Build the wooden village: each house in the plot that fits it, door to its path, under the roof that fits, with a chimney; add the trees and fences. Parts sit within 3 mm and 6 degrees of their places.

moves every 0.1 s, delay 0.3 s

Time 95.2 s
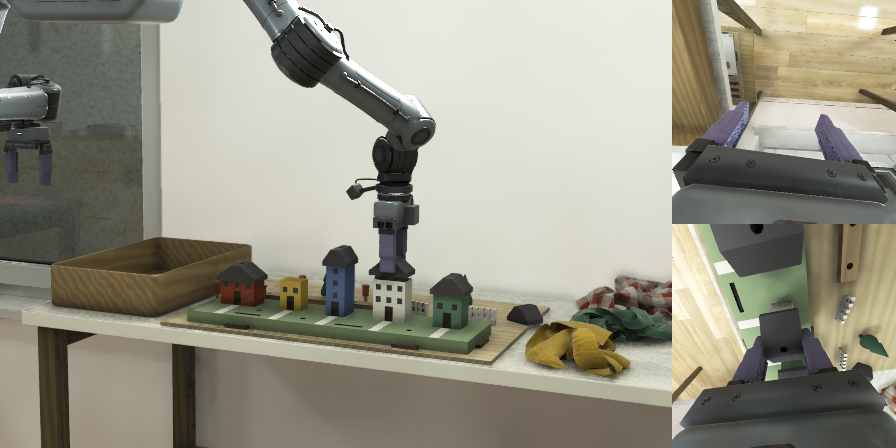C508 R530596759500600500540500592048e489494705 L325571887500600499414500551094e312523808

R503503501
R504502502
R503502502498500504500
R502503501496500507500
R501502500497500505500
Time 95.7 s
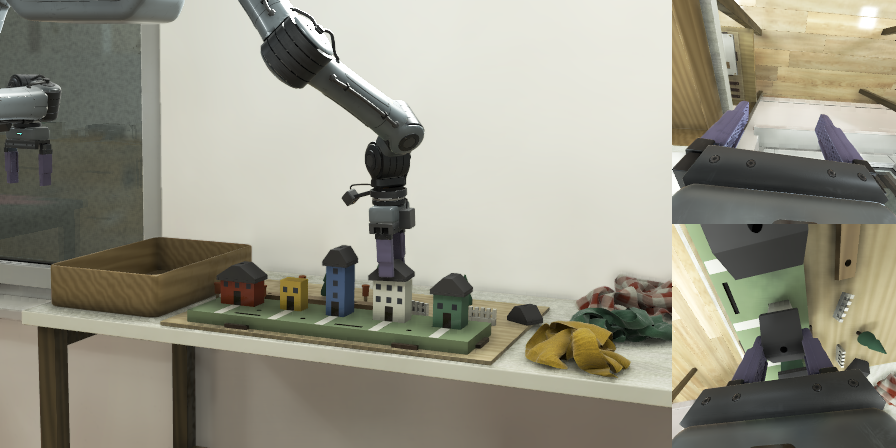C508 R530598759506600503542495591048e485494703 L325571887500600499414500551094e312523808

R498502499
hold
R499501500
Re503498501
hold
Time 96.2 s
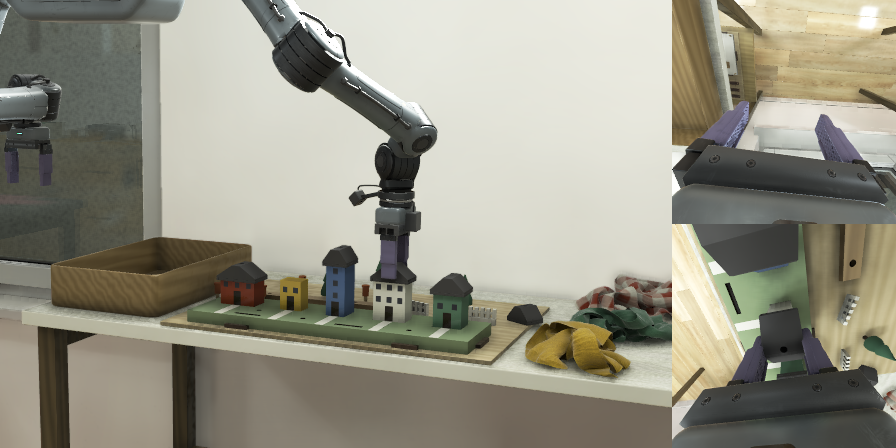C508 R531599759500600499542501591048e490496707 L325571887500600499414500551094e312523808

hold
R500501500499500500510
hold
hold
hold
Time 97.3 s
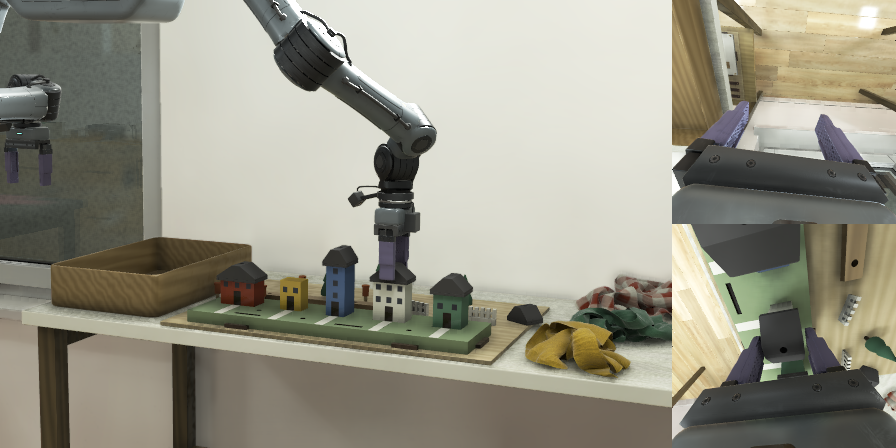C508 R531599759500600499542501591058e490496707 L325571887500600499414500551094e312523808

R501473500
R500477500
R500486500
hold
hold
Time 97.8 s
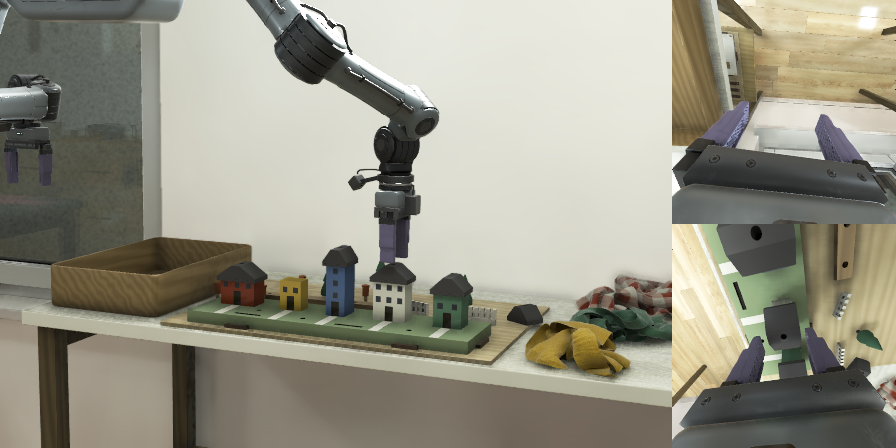C508 R531589759500600499542501591058e491492704 L325571887500600499414500551094e312523808

hold
B500496500
B498487500
B497475500
R502499498 B495462501
B494452501
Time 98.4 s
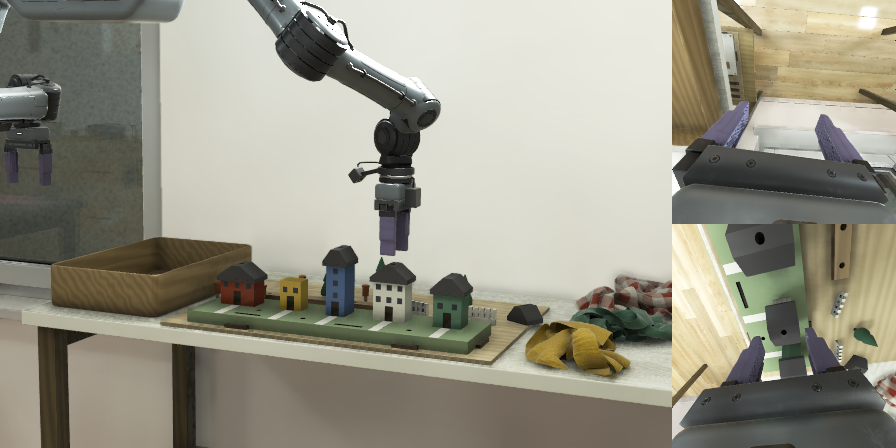C508 R531588759499600499542501591058e492492704 L325571887500600500414500551094e313523807

B493445501
B493440501
B493439501
B493441501
B493446501
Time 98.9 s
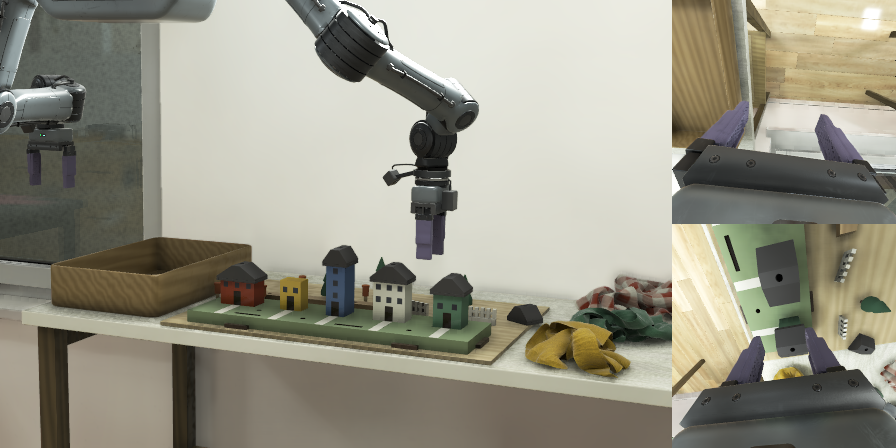C508 R550588748500600499541501591058e510492693 L344571875500600499414500551094e331523796

B494453501
B496463501
B497476500
B498489500
hold
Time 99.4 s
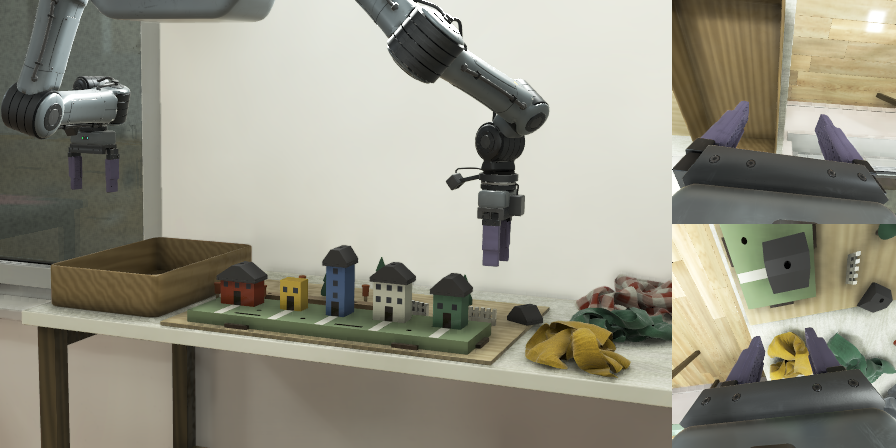C508 R577587732500600498541502591058e538492677 L371571859500600499414500550094e358523779

hold
hold
hold
hold
hold
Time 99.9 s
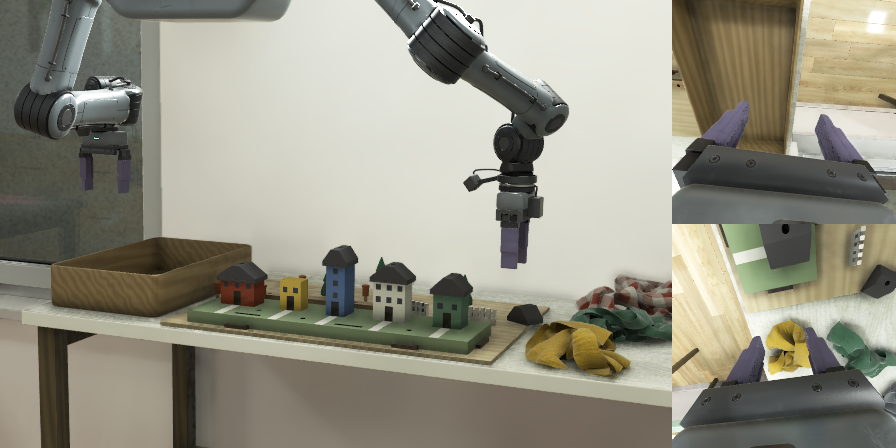C508 R582588730499600499541501591058e543492674 L376571856500600500414500550094e364523776

R501499504500494500500
R503499509500487500500
R504500513500484500500
R504503514500482500500
R504505513500481500500
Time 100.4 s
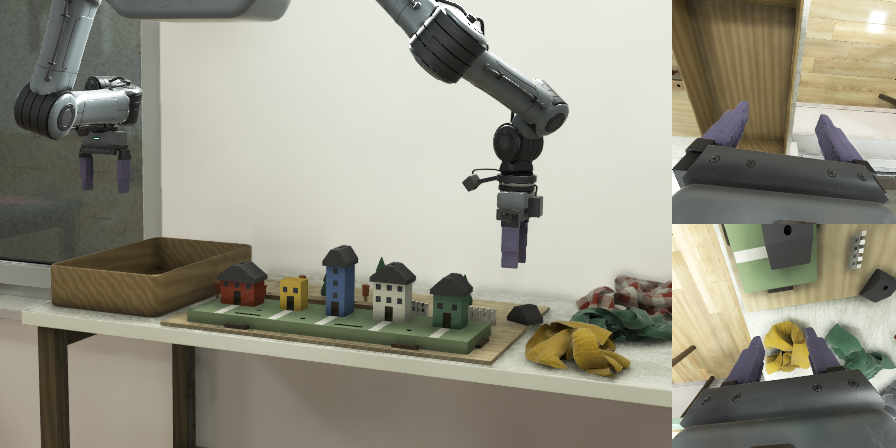C508 R583587731500600498532502595058e545491675 L376571855500600499414500550094e364523776

R504505513500482500500
R504505514500482500500
R504505514501482500500
R504505513501482500500
R504506513500481500500
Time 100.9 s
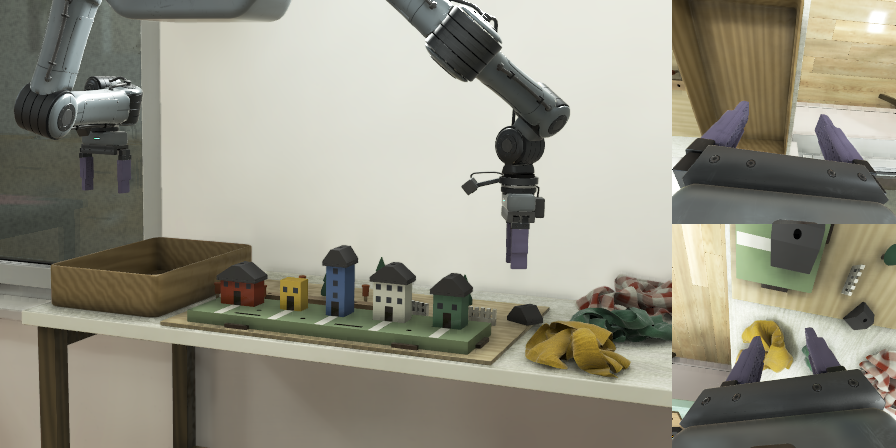C508 R585590739500600498498502600058e552491681 L376571855500600499414500550094e364523776

R504506514500481500500
R504505514500482500500
R504506513500482500500
R504506513500482500500
R504506513500482500500
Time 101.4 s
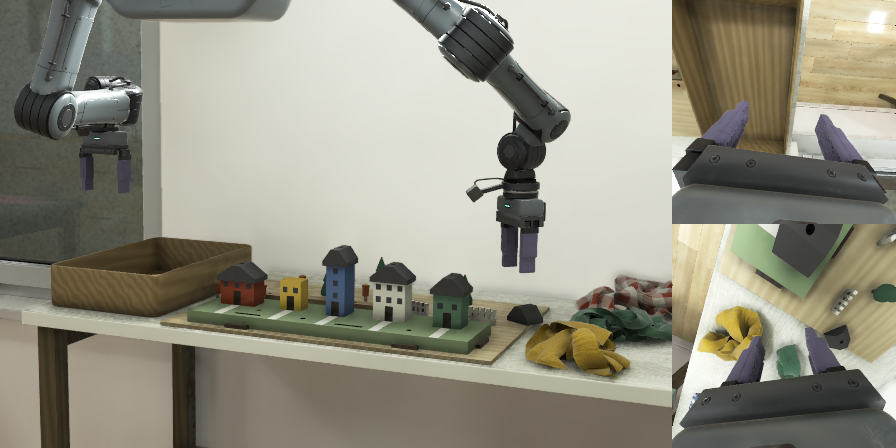C508 R588593746501600499463501593058e557491687 L376571855500600499414500550094e364523776

R504506514500481500500
R504506513500481500500
R504506513500482500500
R504506513500482501500
R504506513500482501500
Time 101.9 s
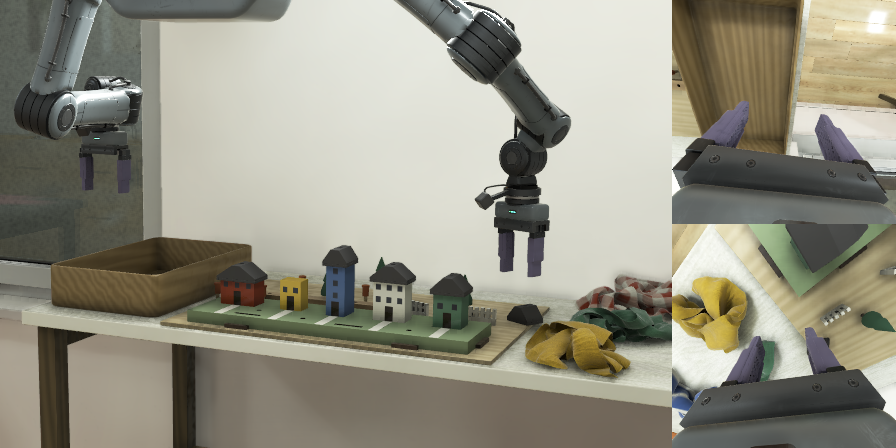C508 R590596753501600499435501576058e561492693 L376571855500600499414500550094e364523776

R504506513500482500500
R503507513501482500500
R503507513501481500500
R504506513500481500500
R504506513500482500500
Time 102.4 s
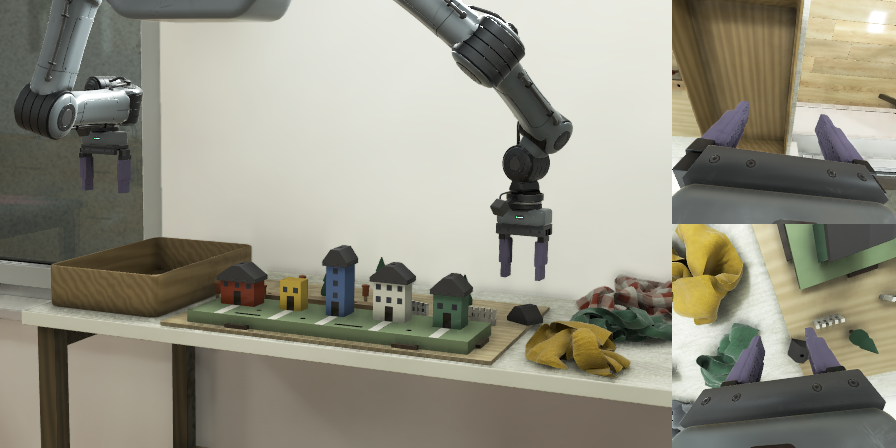C508 R593600761500600500411500546058e564494702 L376571855500600499414500550094e364523776

R504506513500482500500
R504507513500482500500
R504507513500482500500
R503507513500481500500
R503507513500481500500
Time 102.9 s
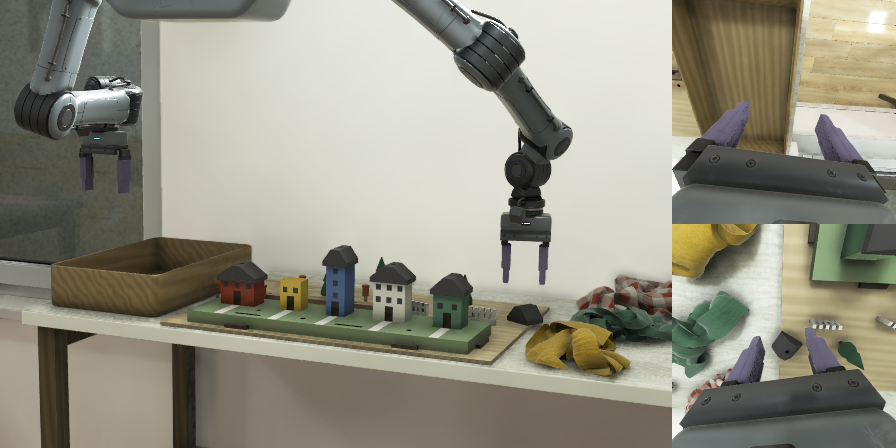C508 R595603767500600500401500516058e565495709 L376571855500600499414500550094e364523776

R504507513500482500500
R504507512500482500500
R504507512500482500500
R504508512500482500500
R503508512500481500500
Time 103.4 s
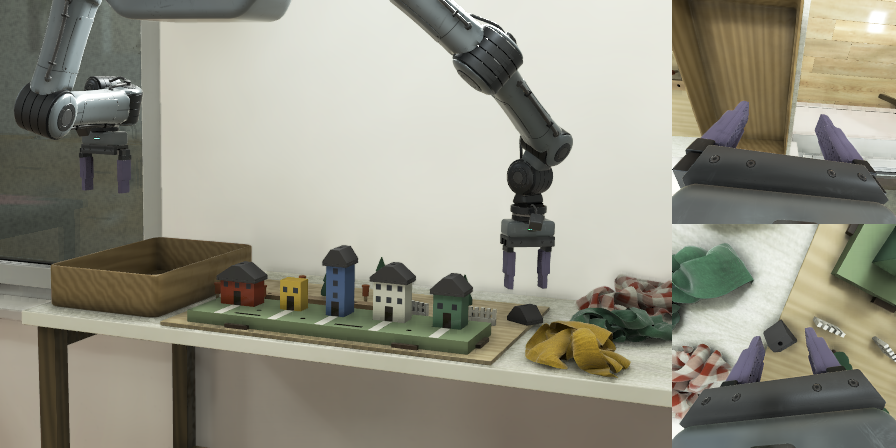C508 R597607774500600500402500480058e566497719 L376571855500600499414500550094e364523776

R502509511500482500500
R503511508500486499500
R501512504500491500500
R500508501500496500500
R500503501
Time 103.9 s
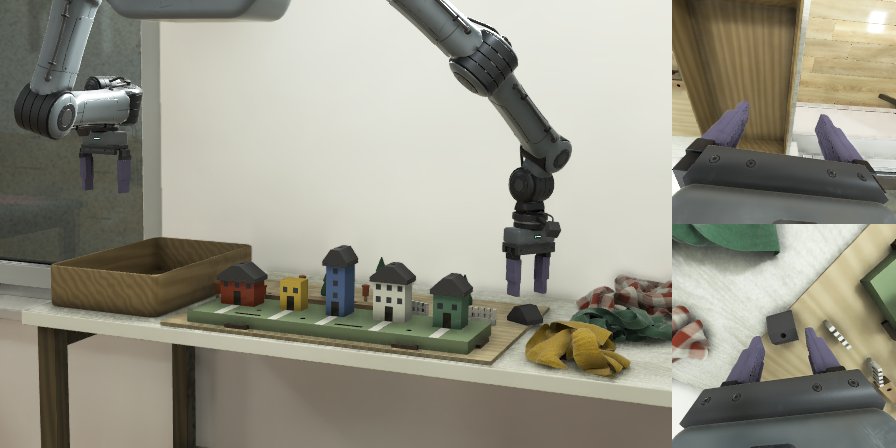C508 R599612780500600500414500448058e566498729 L376571855500600499414500550094e364523776

hold
R500500500500500500500
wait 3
R500514499
R499526500500500500477
R497522501
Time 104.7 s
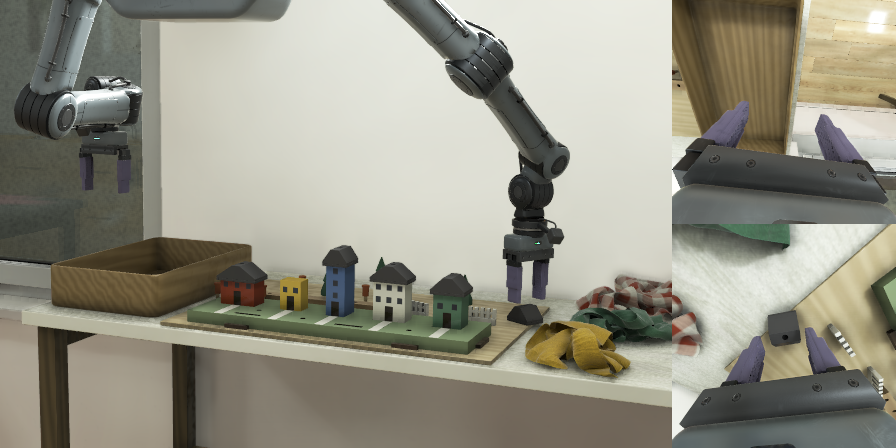C508 R599615781500600500418500443058e565499734 L376571855500600499414500550094e364523776

R499511501
hold
hold
hold
R500500500
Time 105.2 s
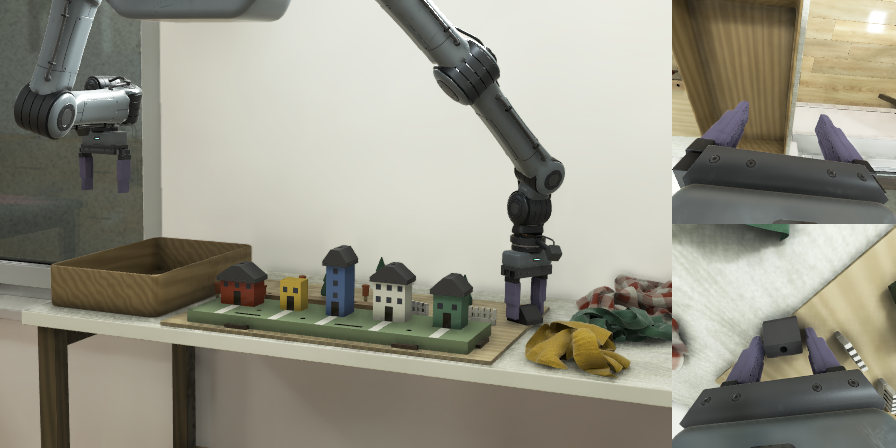C508 R599623781500600500418500443055e560502743 L376571856500600500414500550094e364523776

hold
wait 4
R500501501
hold
hold
hold
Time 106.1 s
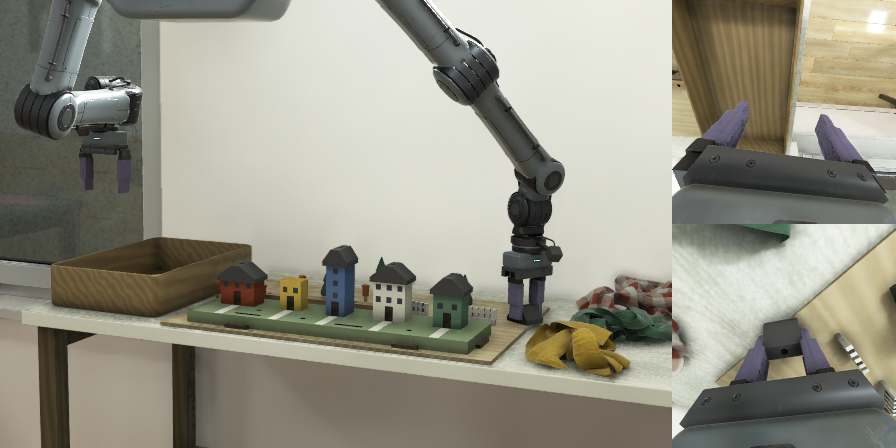C508 R599623781500600500418500443044e560502743 L376571855500600499414500550094e364523776

R498490500
R496478500500499500500
R491468498500497500500
R482462500500495500500
R472463499500494500500
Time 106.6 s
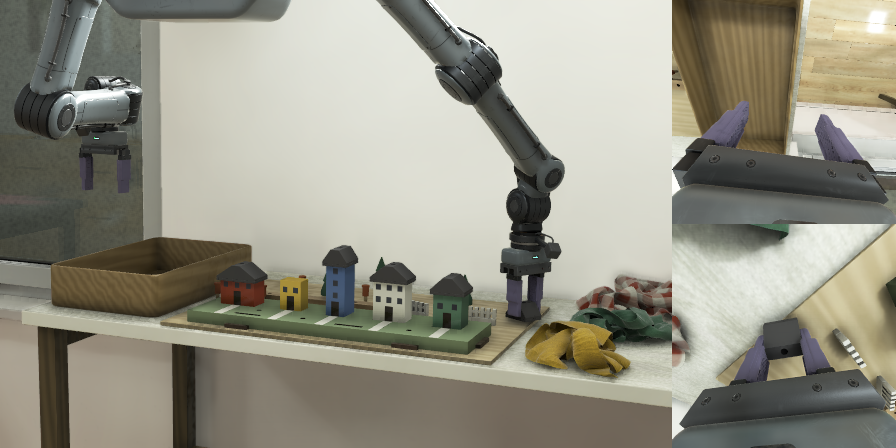C508 R598620781500600500418500443044e561502740 L376571856500600500414500550094e364523776

R463467499500494501500
R457472499500495501500
R454476499500495501500
R452480499500494501500
R452482499500494500500
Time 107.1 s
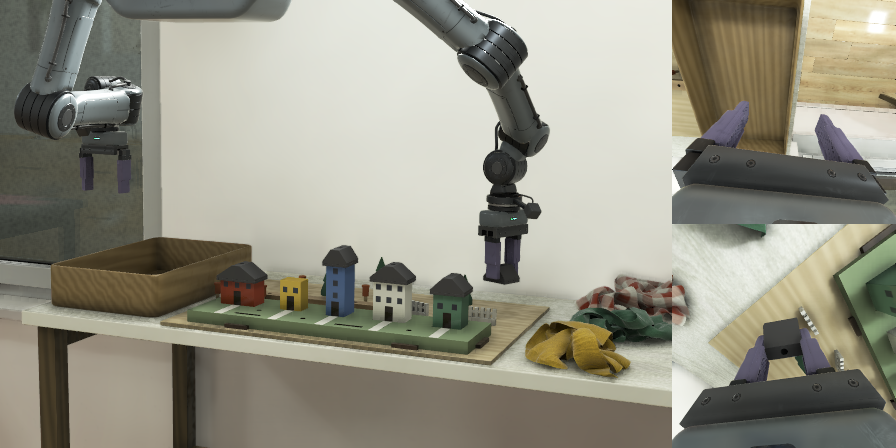C508 R584601781501600500424501436044e568494720 L376571855500600499414500550094e364523776

R451483499500494500500
R451484499499494501500
R451484499499494501500
R451484499500495500500
R451485498500495500500e494509509
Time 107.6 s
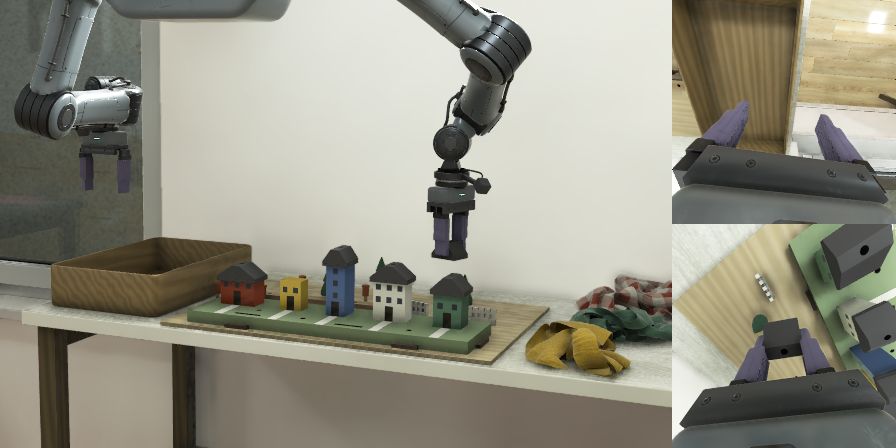C508 R557590781501600500431501428044e568492713 L376571855500600499414500550094e364523776

R450486499500494500500e499505518
R451487500500494500500e502503527
R450489499499494501500e500504533
R449491498499494501500e496506538
R449493499500494500500e492508542
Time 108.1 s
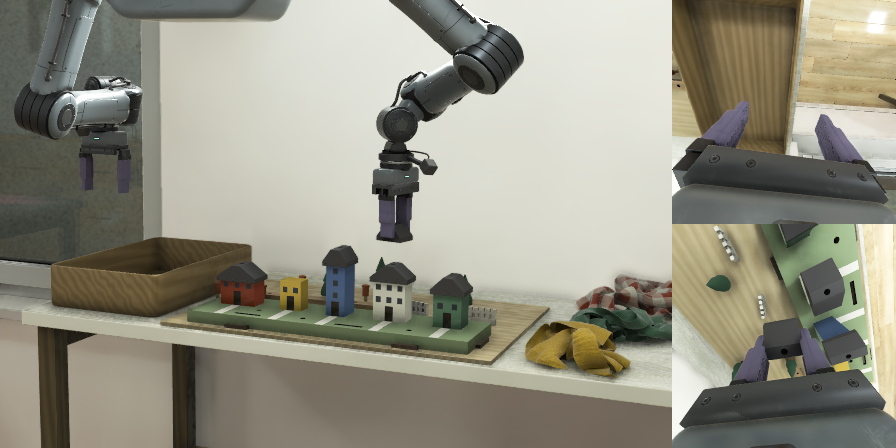C508 R530582781501600501439501421044e566496717 L376571855500600499414500550094e364523776

R449498499500494500500e487509546
R449502499499495500500e483508550
R451511498499495500500e480507548
R456522498500494500500e478506542
R467534498500494500500e480508524
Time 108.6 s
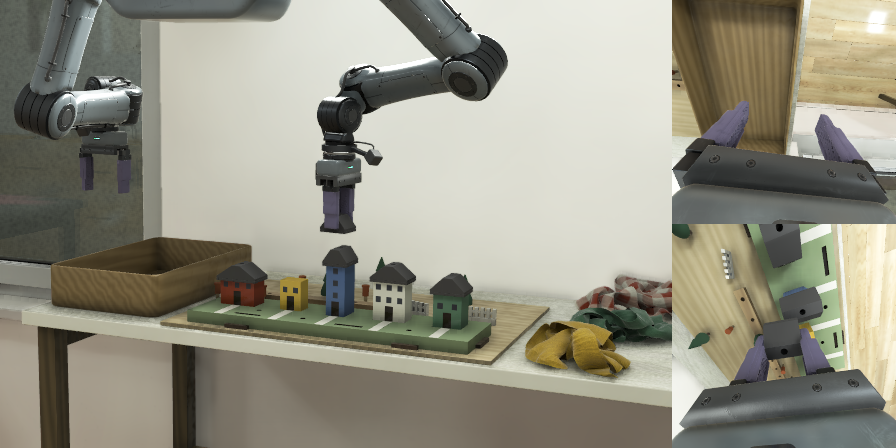C508 R502579781500600500449500414044e563500738 L376571855500600499414500550094e364523776

R479541499500494501500e484511505
R489537499500496501500e491509496
R496527499500498501500
R500515500
hold
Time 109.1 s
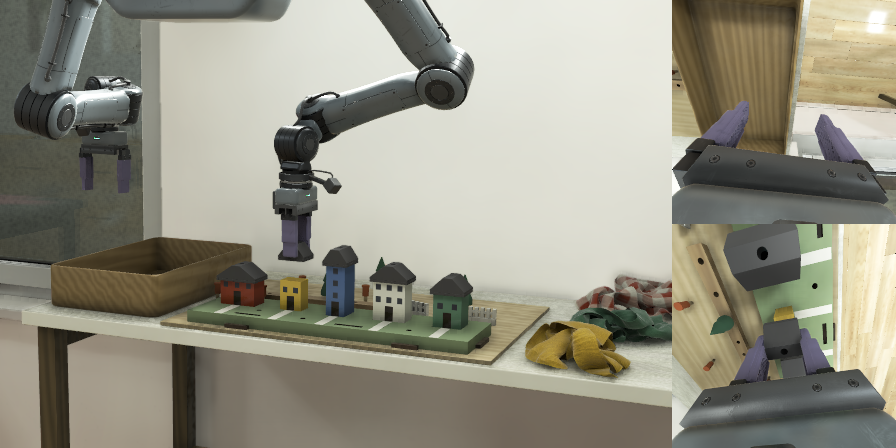C508 R483595781500600500458500409044e552505756 L376571855500600499414500550094e364523776

hold
R500500500
hold
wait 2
R499501499501499497500
R499503498503499494500
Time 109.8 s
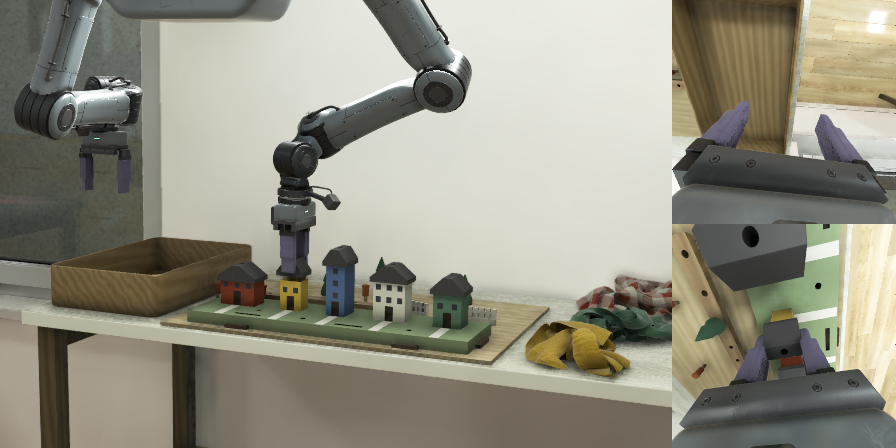C508 R483600781500600500459500409044e551506755 L376571855500600499414500550094e364523776

R498503499503500494500
R499502499503500495500
R499503500
R500504500500500499500
R503503501
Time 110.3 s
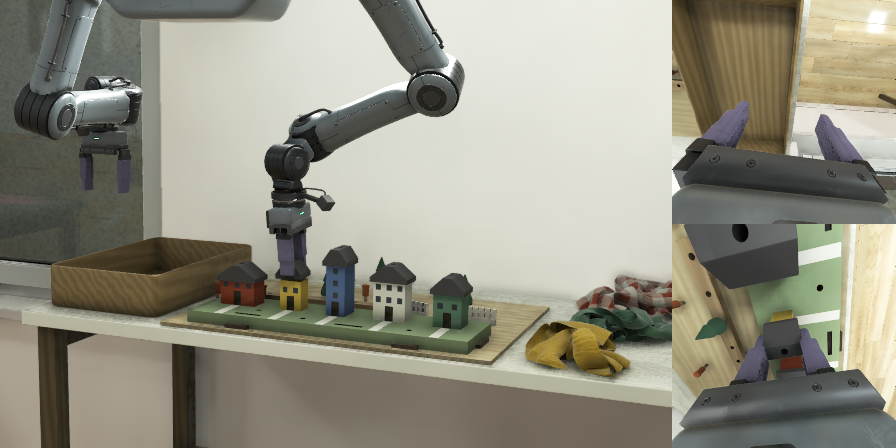C508 R482601780508600504460507409044e547508756 L376571855500600499414500550094e364523776

R504502501
R504502501497500505500
R502504501495500509500
R501505501
R498505501
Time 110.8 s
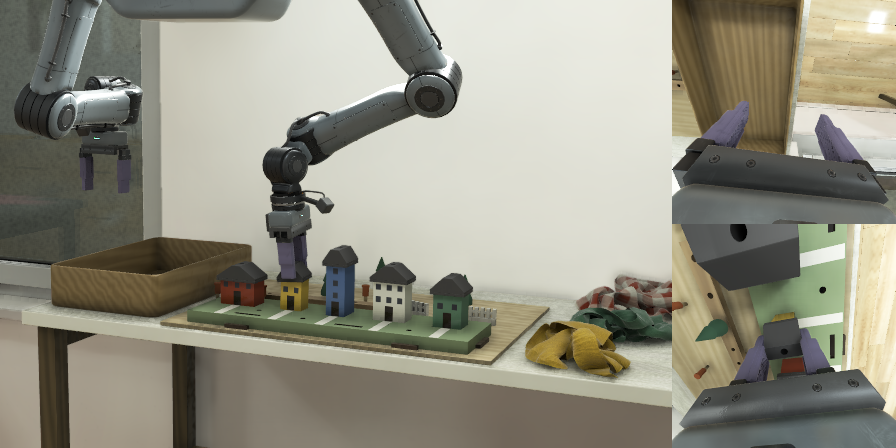C508 R483603780508600503460506409044e547508756 L376571855500600499414500550094e364523776

R497505500501500502500
hold
hold
hold
R499501500
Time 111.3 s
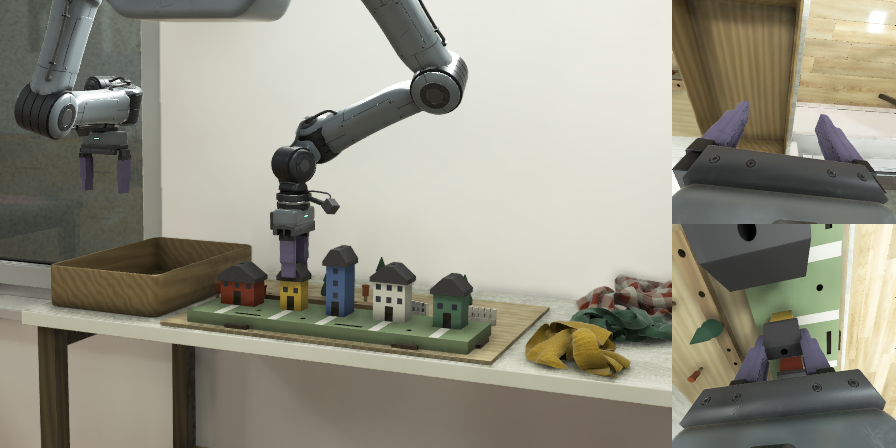C508 R483603781501600499460500408044e550507756 L376571856500600500414500550094e364523776

R500497500
R500496499
hold
hold
hold
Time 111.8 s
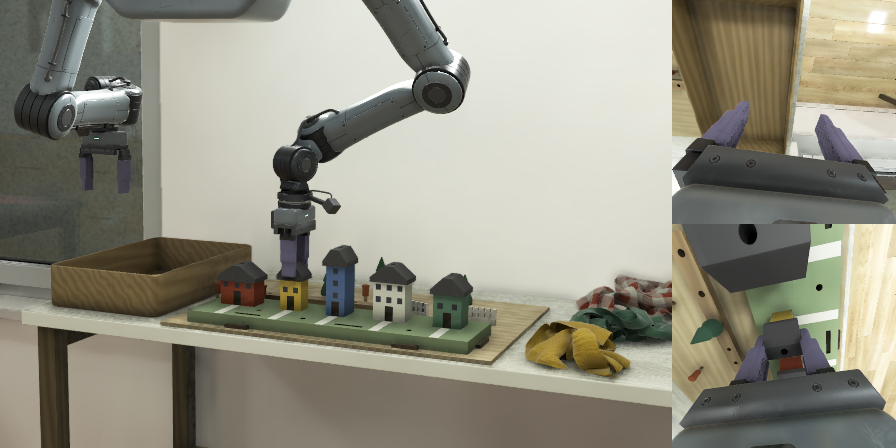C508 R483602780500600499460499409044e551506755 L376571855500600499414500550094e364523776

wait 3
R501499501499500502500
R502499501497500505500
R503499502497501505500
R502499501497501504500
R501502500498500503500
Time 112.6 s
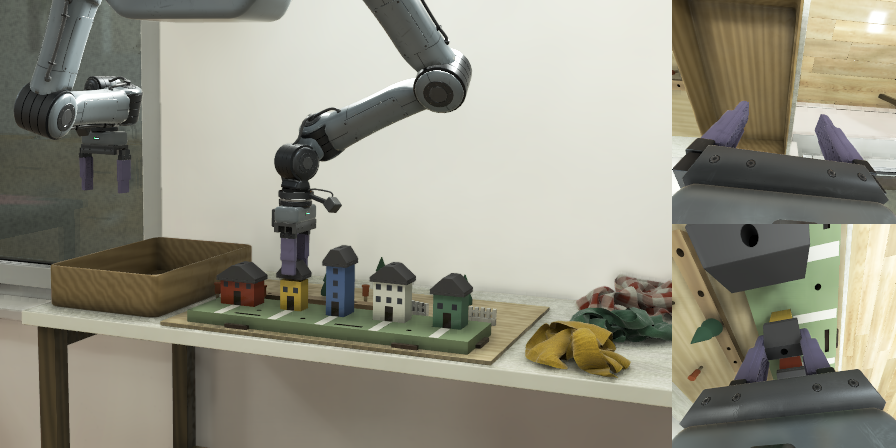C508 R483601780498600498460497408044e551506755 L376571855500600499414500550094e364523776

R500504500
R498503499
R496502499501500499500
R496502499503500495500
R498503499504500492500
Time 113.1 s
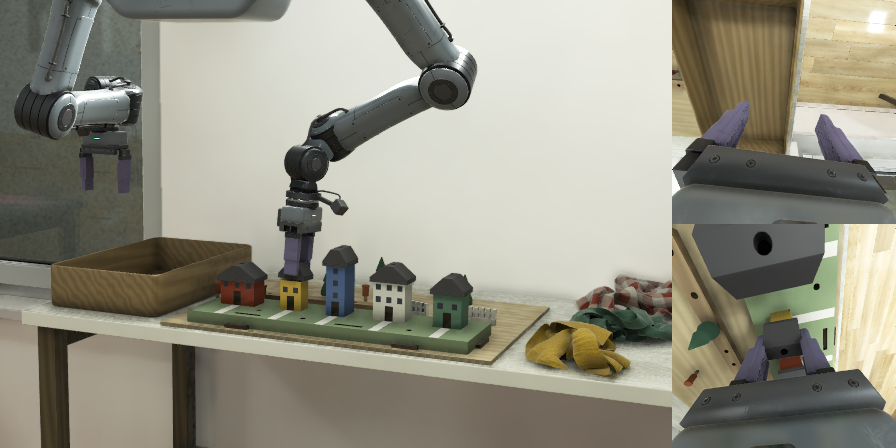C508 R484602781492600495459492409044e553505754 L376571855500600499414500550094e364523776

R500503500503500494500
R502502500
R502501500
hold
hold
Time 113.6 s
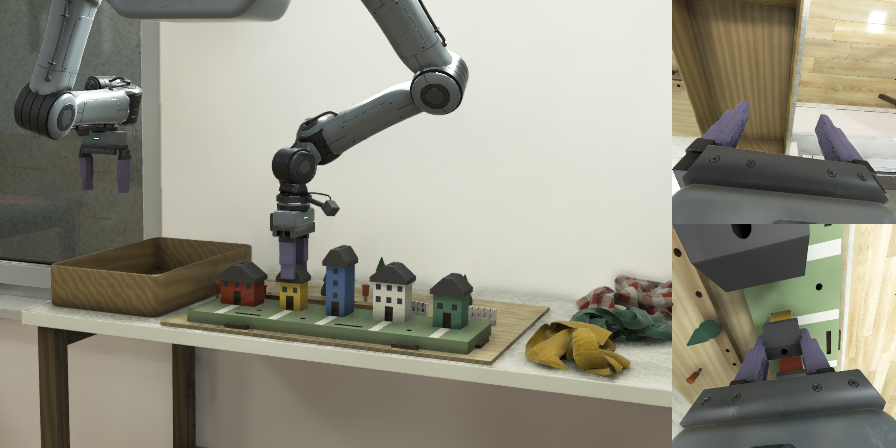C508 R483604780501600499459499409044e550507755 L376571855500600499414500550094e364523776

R500500500500500500510
hold
hold
hold
hold
hold
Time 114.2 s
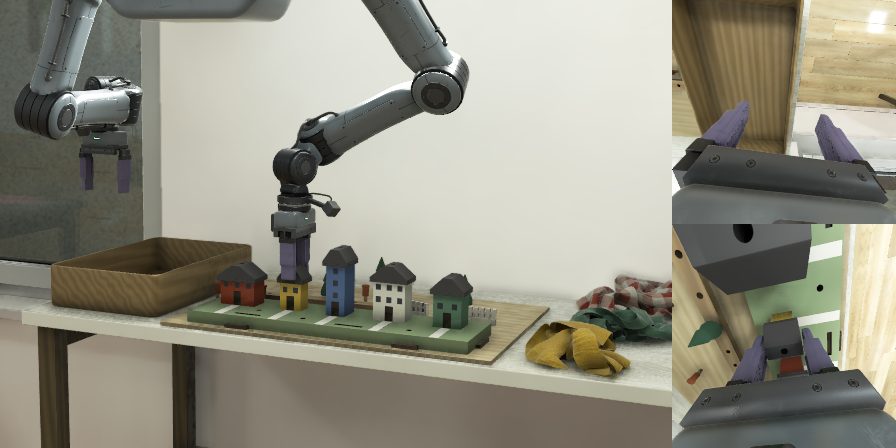C508 R483604780501600499459499409054e550507755 L376571855500600499414500550094e364523776

R500489501e502497504
R501477502500501500478
R509473511500507500500
R518476520500514500500
R526486529500517500500
R529496533500518500500
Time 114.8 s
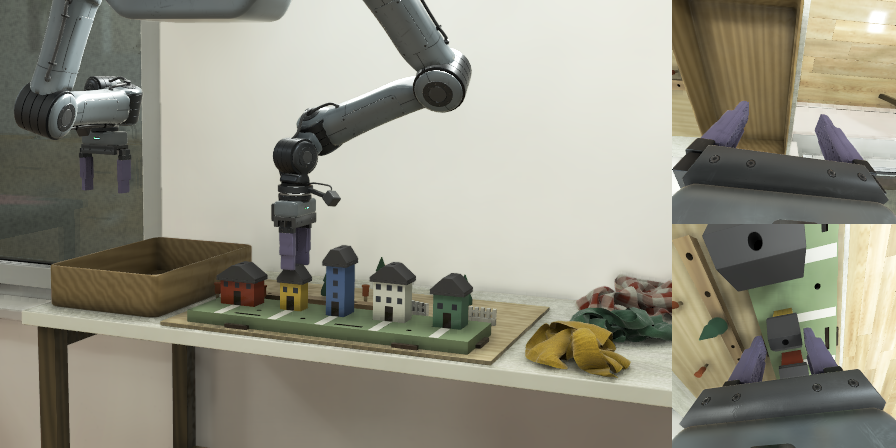C508 R484597781500600499457499410054e551506756 L376571855500600499414500550094e364523776

R530503534500518500500
R531506535500518500500
R531509535500518500500
R530512534500518500500e501495508
R528516532501518500500
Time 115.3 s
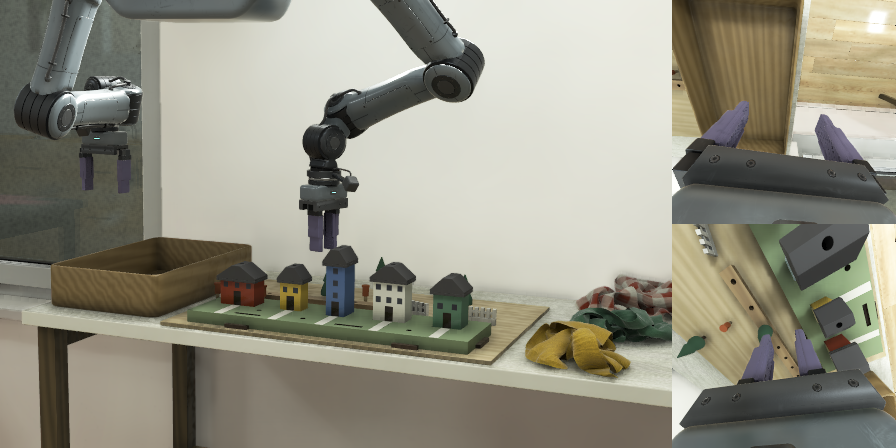C508 R499593798500600499430499428032e556501756 L376571855500600499414500550094e364523776

R527520531501518499500
R523528526500518500500
R519532522501517500500
R513530513501513499500
R506523506501507500500
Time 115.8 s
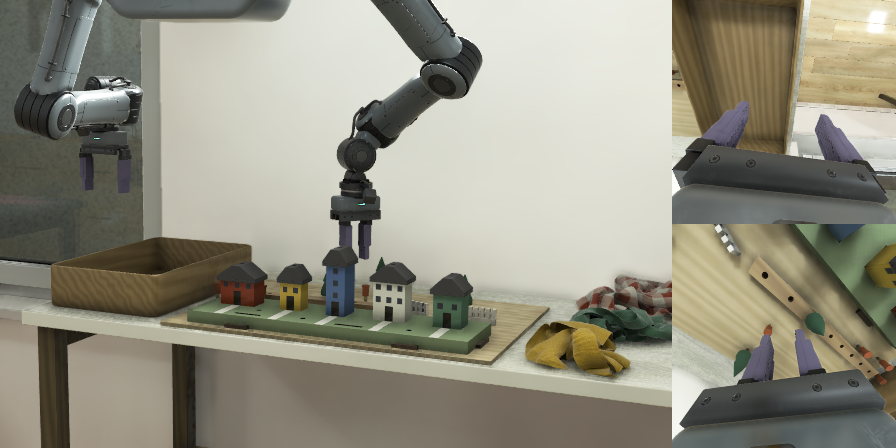C508 R515602815500600499410500457032e556500760 L376571855500600500414500550094e364523776

R501513502500503500500
hold
hold
R500500500
hold
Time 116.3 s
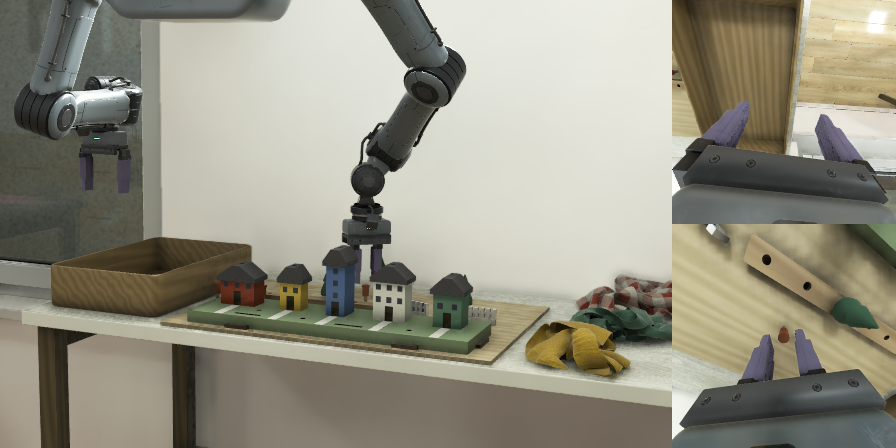C508 R520614820500600499404500473032e549504764 L376571855500600499414500550094e364523776

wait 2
R501506499
R501512499500500500468
R501512499
R501508500
hold
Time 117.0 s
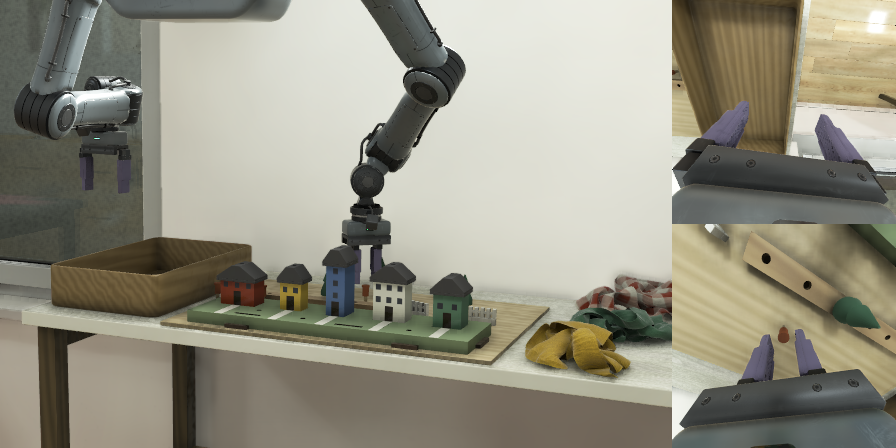C508 R520615820500600500404500473032e548504764 L376571855500600499414500550094e364523776

hold
R500500500
hold
hold
hold
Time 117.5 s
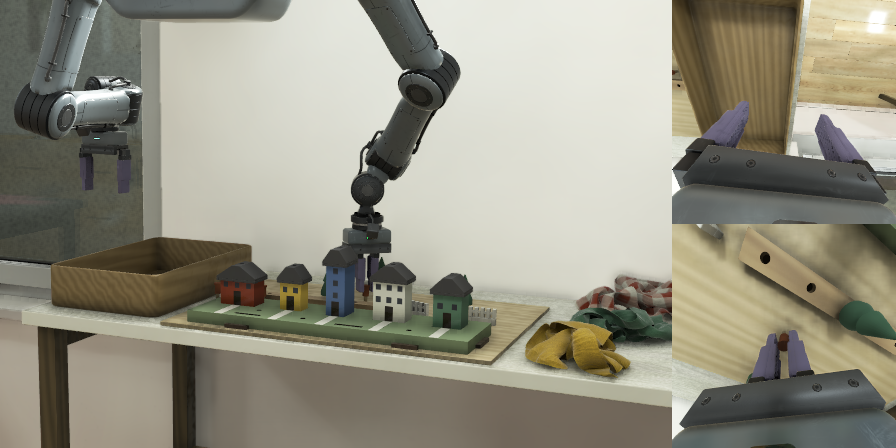C508 R520619820500600500404500472015e546505764 L376571855500600499414500550094e364523776

R502490496
R505480489
R513476476
R519476464e536485468
R523477458
R523478456
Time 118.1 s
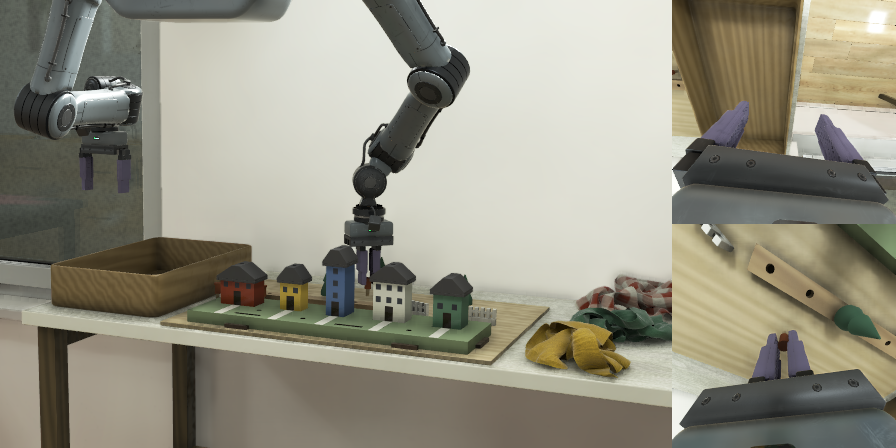C508 R522613817500600500404500473015e550504761 L376571856500600499414500550094e364523776

R523479456
R523480456
R523480456
R523480456
R523480456
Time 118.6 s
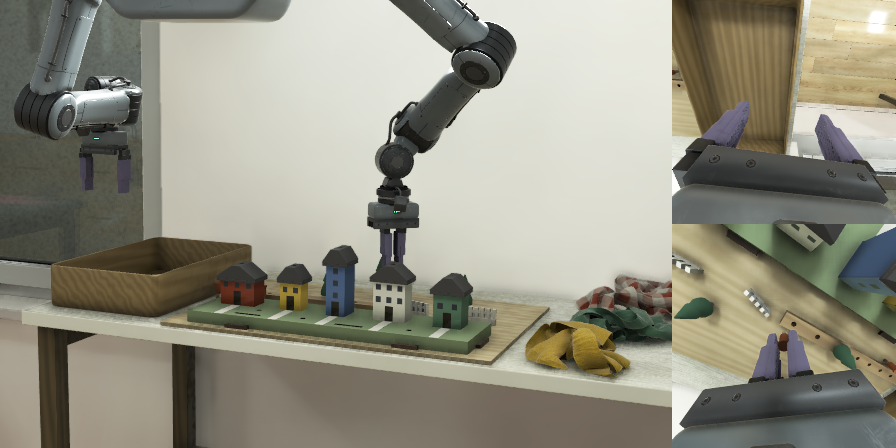C508 R534601793500600500404500473015e568495741 L376571855500600499414500550094e364523776

R524480456
R524481456
R523482456
R523486455
R523491458
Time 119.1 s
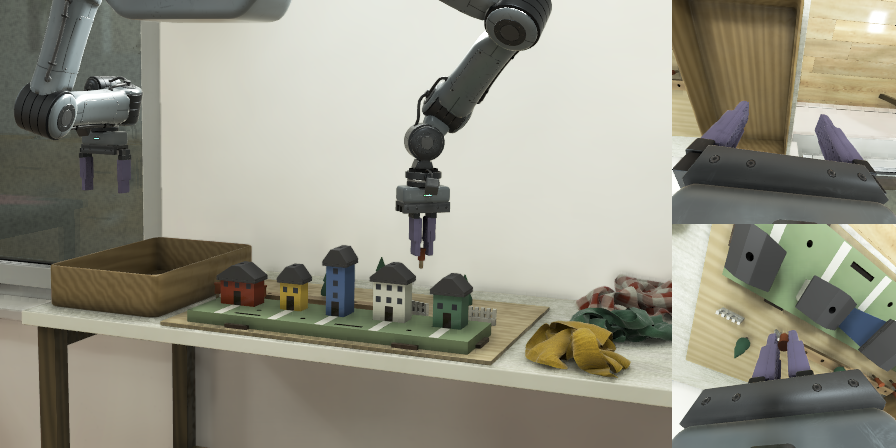C508 R546589768500600500404500473015e579478719 L376571855500600499414500550094e364523776

R516502470
R508511485
R502510495
hold
hold
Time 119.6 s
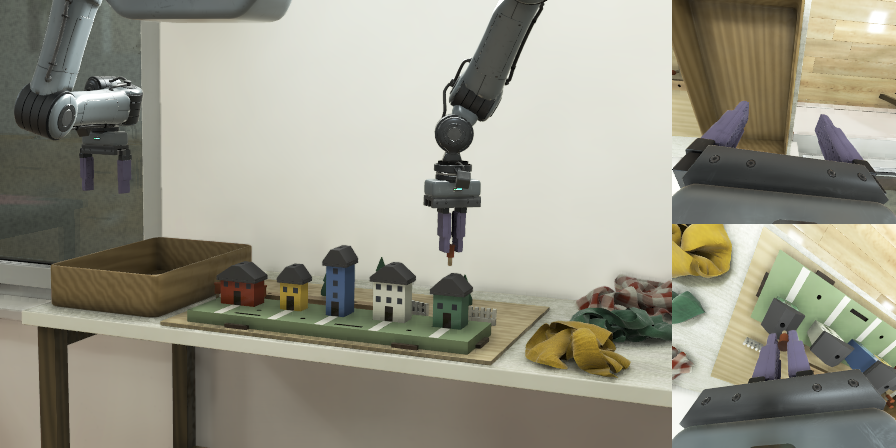C508 R556586748500600500404500473015e581459704 L376571855500600499414500550094e364523776

R500500500
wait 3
R501503500501500500500
R501507500
R500509500501500500500
R500508500
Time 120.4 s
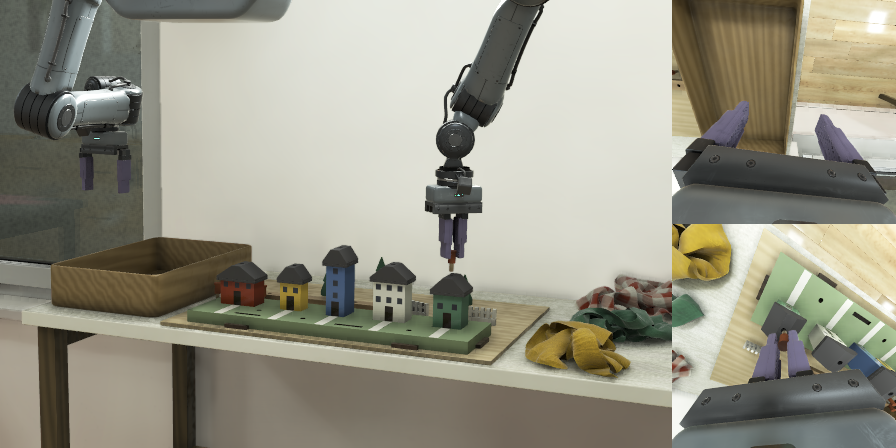C508 R557587747500600500404500473015e581460703 L376571855500600499414500550094e364523776

R500505500
hold
hold
hold
R500504500
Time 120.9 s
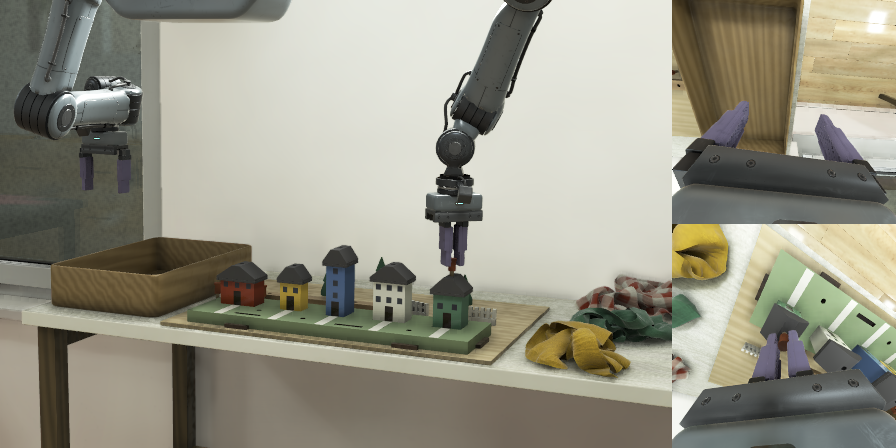C508 R557591747500600501404500473015e581463704 L376571855500600499414500550094e364523776

R500508500500500499510
R500506500
R500502500500500500500
hold
hold
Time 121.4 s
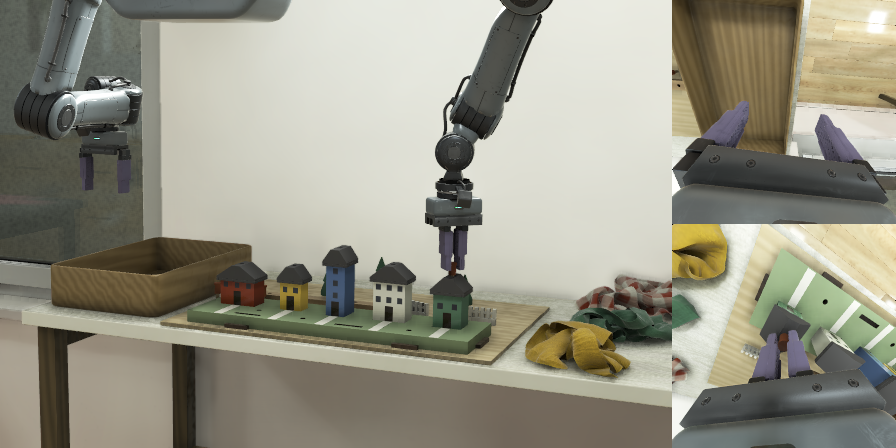C508 R557593747501600501404501473015e580464704 L376571855500600499414500550094e364523776

hold
hold
hold
hold
hold
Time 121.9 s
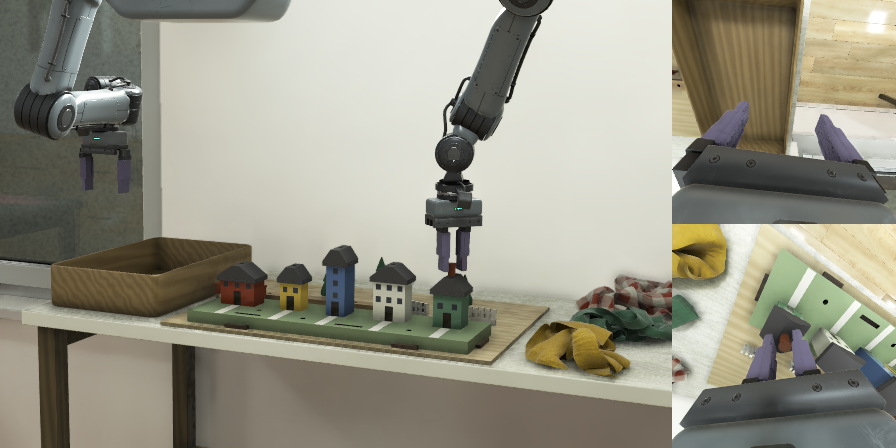C508 R557593747501600501404501473025e580464704 L376571855500600499414500550094e364523776

hold
hold
hold
hold
hold
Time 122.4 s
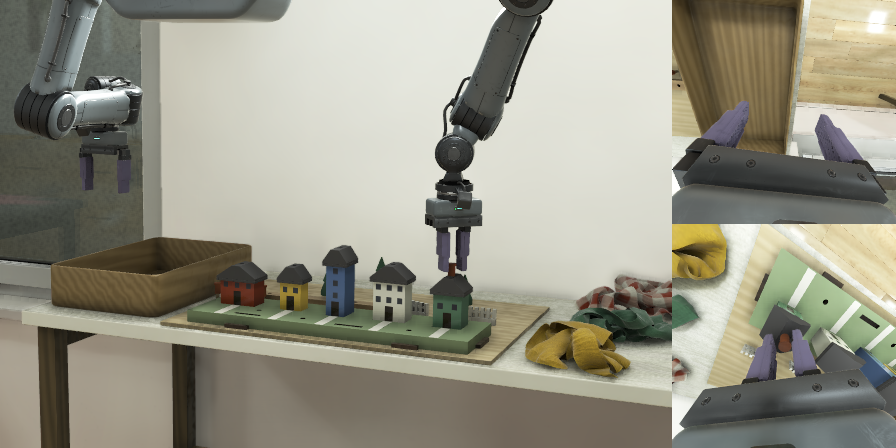C508 R557593747501600501404501473025e580464704 L376571855500600499414500550094e364523776

hold
hold
hold
hold
hold
